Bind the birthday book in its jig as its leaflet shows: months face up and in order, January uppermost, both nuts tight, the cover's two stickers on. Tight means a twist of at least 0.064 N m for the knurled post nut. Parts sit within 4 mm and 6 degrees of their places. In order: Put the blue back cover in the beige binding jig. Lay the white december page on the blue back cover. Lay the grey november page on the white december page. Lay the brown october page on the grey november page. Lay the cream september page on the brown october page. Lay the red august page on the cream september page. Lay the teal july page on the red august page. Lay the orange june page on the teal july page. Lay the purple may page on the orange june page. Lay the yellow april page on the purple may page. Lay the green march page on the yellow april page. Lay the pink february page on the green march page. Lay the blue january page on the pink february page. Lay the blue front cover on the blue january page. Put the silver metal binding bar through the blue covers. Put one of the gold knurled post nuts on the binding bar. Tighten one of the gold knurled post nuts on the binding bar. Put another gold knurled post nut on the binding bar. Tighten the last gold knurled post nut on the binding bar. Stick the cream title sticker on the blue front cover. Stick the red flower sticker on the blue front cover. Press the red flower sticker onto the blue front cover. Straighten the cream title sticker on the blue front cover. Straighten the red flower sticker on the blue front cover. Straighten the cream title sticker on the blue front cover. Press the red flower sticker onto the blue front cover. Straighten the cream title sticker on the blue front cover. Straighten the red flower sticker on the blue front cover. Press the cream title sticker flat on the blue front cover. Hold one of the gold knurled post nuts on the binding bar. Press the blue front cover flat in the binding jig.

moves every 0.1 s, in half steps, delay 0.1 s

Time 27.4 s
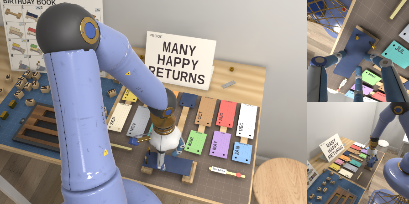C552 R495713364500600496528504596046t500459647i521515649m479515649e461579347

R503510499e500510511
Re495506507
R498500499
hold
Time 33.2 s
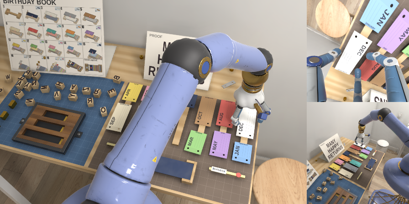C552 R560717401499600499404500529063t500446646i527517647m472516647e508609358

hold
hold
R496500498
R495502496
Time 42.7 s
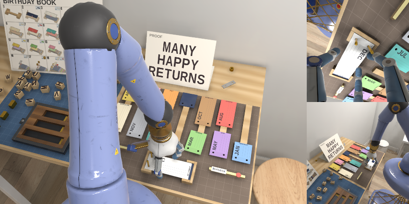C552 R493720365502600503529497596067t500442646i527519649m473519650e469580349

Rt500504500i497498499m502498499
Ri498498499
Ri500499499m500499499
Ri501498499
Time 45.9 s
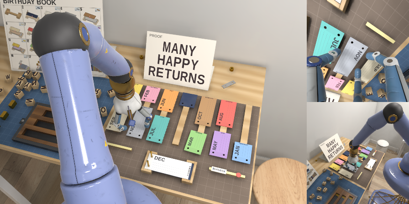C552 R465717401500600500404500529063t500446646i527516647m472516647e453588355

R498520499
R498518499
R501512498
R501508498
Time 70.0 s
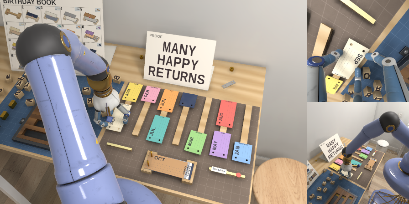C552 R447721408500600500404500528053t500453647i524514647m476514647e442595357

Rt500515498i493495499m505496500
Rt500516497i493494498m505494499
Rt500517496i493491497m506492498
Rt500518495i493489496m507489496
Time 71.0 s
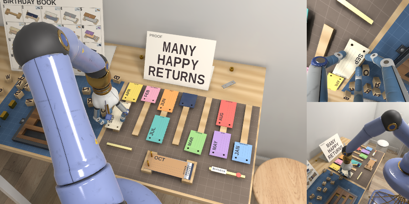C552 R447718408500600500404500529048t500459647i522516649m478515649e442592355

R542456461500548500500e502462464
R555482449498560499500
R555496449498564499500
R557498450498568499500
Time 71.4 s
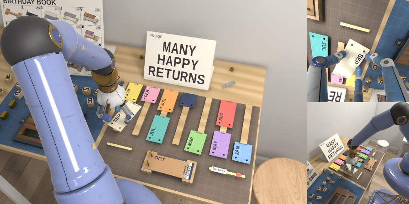C552 R456708400500600501420499560048t500459647i522516649m478515649e444584348

R555498449498570499500
R552498452500570500500
R552498452500568500500e506490492
R553500450498566499500
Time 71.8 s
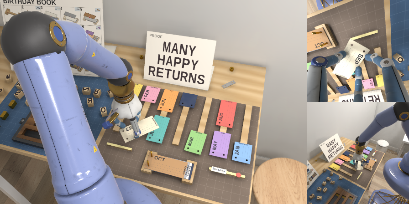C552 R468708389500600501462499593048t500459647i522516649m478515649e447580344

R556498447498566499500
R560498444500562500500
R563500441500550500500
R566502439498540499500
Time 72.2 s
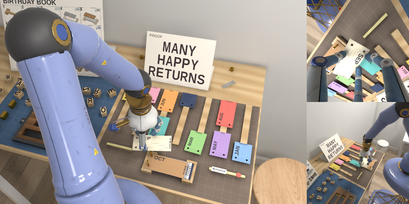C552 R479707379500600501506499600048t500459647i522516649m478515649e451577343

R553506450498522499500
R535510467
R520508482
R510502491
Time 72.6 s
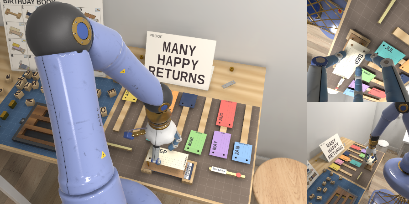C552 R492709367499600501531500595048t500459647i522516649m478515649e459576343

R504500495
hold
hold
R488502504501498498500e487502501
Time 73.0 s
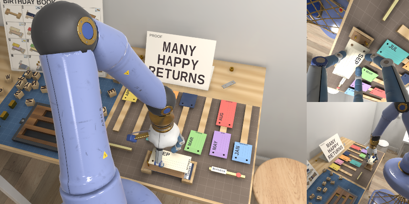C552 R494709366500600500530500595048t500459647i522516649m478515649e461576343

R478504506e483502499
R481506505e489502500
R490506504502500501500e495502502
R497504503e498502504
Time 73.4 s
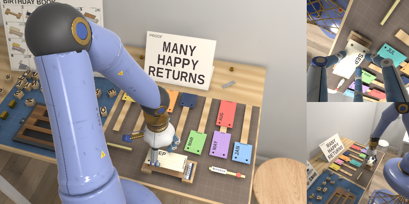C552 R490710367501600501529499596048t500459647i522516649m478515649e458576343

R499504502e501502503
Re501502503
R498500499
R496502498
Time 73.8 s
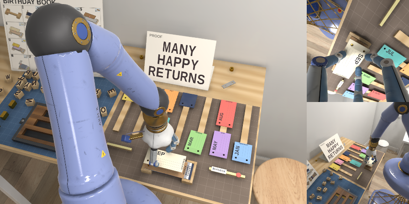C552 R490711367500600501529499596047t500459647i522515648m478515649e458577344

R499502497
R502500496
R503500497
hold
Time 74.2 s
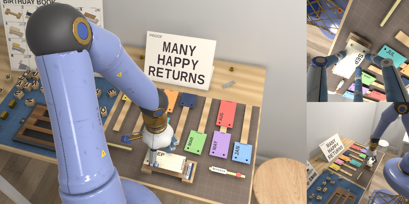C552 R489711367500600501529499596047t500459647i522516648m478515649e458577344

R502502501
R501502503
R499504502
R498510499
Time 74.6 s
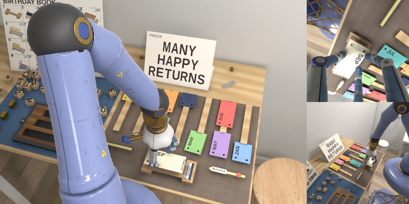C552 R490711367500600501529499596047t500459647i522516648m478515649e459577344

R500516500
R500518500
R500522500
R502528501t500515497m506491497
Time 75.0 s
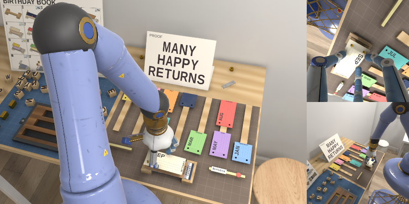C552 R489714367500600502529499596047t500459647i521516647m478515649e460578346

R501522498
R500512496t500497501
Rt500499501
hold
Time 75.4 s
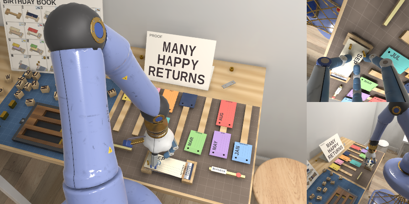C552 R490718367500600502530498596028t500475643i519513647m483506646e463580349

hold
R501502498
R501500498
R502500496
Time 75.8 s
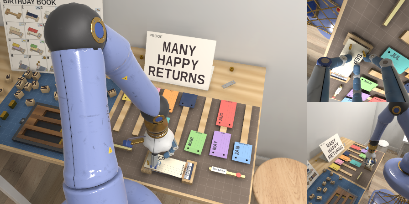C552 R490718367500600502530498596028t500475643i519513647m484506646e463580349

R502500494
R500500494
R498500495i495492497
R497500497
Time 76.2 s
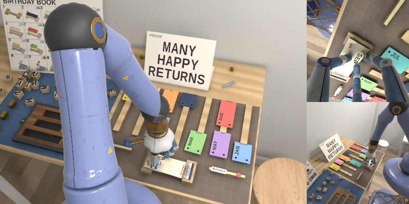C552 R490718367500600502530498596029t500475644i520513647m484506646e463580348

R496502498
R499502497
R501502498
R502504496
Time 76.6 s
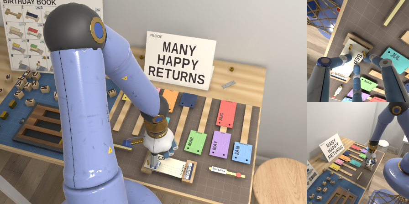C552 R490718367500600502530498595028t500475644i519513647m484506646e462580349

hold
hold
R501502498
R503500499
R503500497
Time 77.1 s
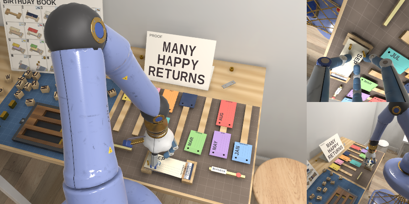C552 R490718368500600502530498596028t500474644i519513647m484506646e463580349

R502500494
R499500491
R497502492
R497502497i496493498
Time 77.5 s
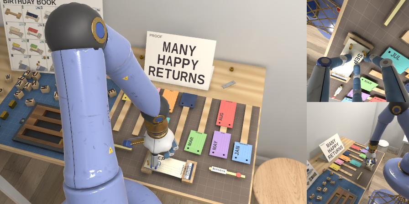C552 R490718367500600502529498596029t500475644i519514647m484506646e463580348

R496502498i497493498
R500502500
R503502499i499493498
Ri499493499
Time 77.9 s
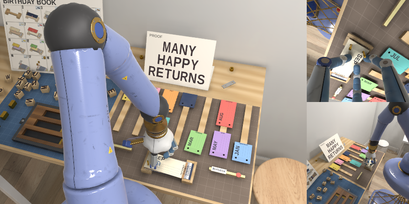C552 R489718367500600502530498596028t500474644i518514647m484506646e463580349

R502504496
hold
hold
hold
Rt500488501i505503499m496503499
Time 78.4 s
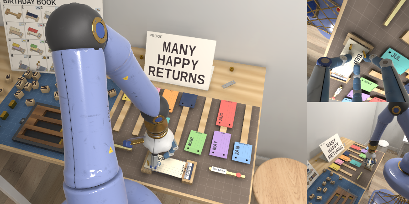C552 R490718367500600502529498596028t500475644i519514647m484506646e463581349

Rt500485503i504502499
Rt500483503i504502499m496502499
Rt500483502i506502500m495503500
Rt500484501i508503501m494503500
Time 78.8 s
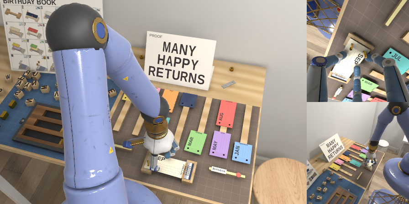C552 R490718367500600501529499596044t500459646i523516646m480508644e463581349

Rt500488499i505502501m493504501
Rt500496499i501500501m493505502
Ri499498500m496504502
hold
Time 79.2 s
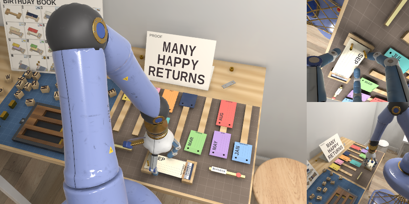C552 R490718367500600501529499596063t500446646i528518647m473513646e463581349

Rm500502500
hold
Rm500501500
hold
R501498503
R502492505
R500478504
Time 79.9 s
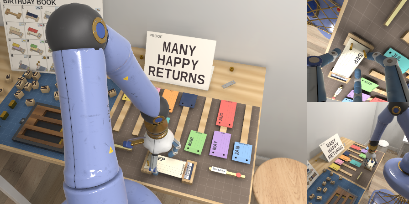C552 R490718367500600501529499596063t500446646i527516647m472516646e463581349

R503464503500498500500
R525458519500488500500
R546464536500474500500
R559480546498460499500
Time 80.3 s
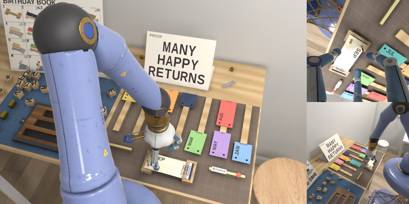C552 R492711369500600502526498597063t500446646i527516647m472516646e460578345

R563496547498450499500
R563502547500444500500e539524527
R560502544500440500500e540522525
R558502543500438500500e544522520
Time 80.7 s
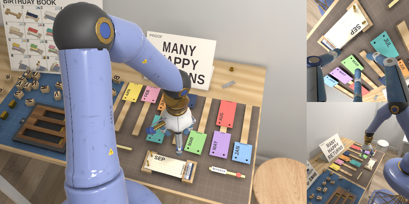C552 R505709380500600501489499599063t500446646i527516647m472516646e467581350

R556502542500440500500e545522516
R556502542503440499500e544522514
R554500542503440499500
R558502543501438498500
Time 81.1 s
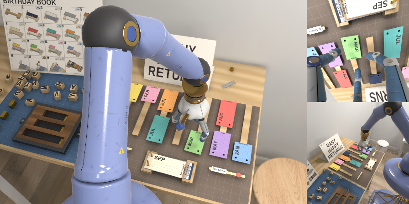C552 R518709389499600500445500584063t500446646i527516647m472516646e477586354

R557502545500442500500
R561502547500444500500
R565504548503448499500
R569510552503460499500
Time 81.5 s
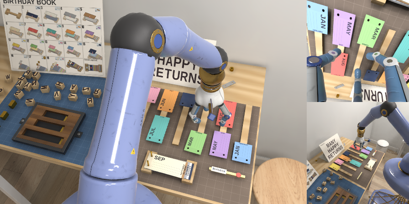C552 R531710400500600499414500550063t500446646i527516647m472516646e487593357

R566516551502474501500
R543528533502486501500
R516536513
R503524503
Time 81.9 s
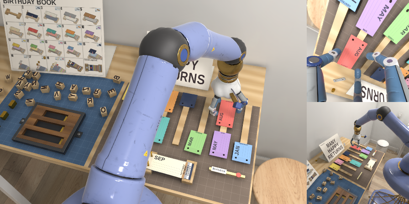C552 R544714409499600499404499529063t500446646i527516647m472516646e498605361

R500508500501502498500
hold
hold
R495502491e490494503
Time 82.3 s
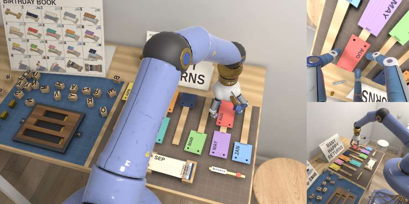C552 R544717410500600500404500530063t500446646i527516647m472516646e499607362

R491506485
R491510490
R497516497
R500516500
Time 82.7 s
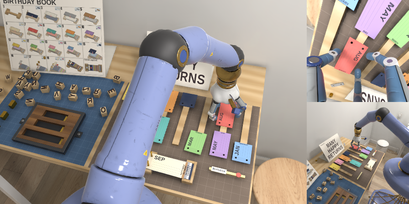C552 R543718408500600500405500530063t500446646i527516647m472516646e497606362

R500512500
R500508500
R500506500
hold
